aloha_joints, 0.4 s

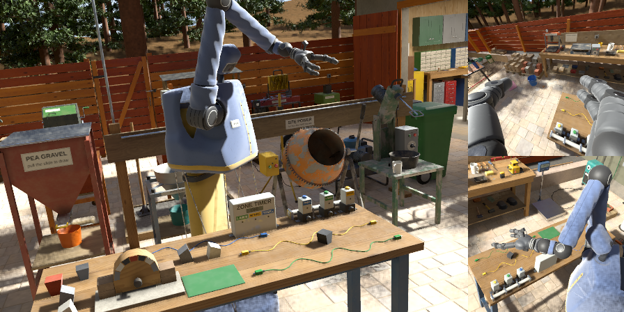R joints 168 -3 -111 122 -78 4 -41, 621 91 733, 91 -23 -36, -31 -93 -19, 128, tips 0 -77 177, 15 74 178, -15 74 178. Torso joints 797. Base. Camera 1323 -1893 852, -53 81 -25, 85 52 -9
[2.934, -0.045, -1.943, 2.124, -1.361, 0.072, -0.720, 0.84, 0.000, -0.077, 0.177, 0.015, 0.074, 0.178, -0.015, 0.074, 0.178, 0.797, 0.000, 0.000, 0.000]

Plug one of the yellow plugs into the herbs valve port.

[2.823, -0.083, -2.047, 2.144, -1.305, 0.075, -0.366, 0.66, 0.000, -0.066, 0.177, 0.015, 0.055, 0.178, -0.015, 0.055, 0.178, 0.798, 0.000, 0.000, 0.000]
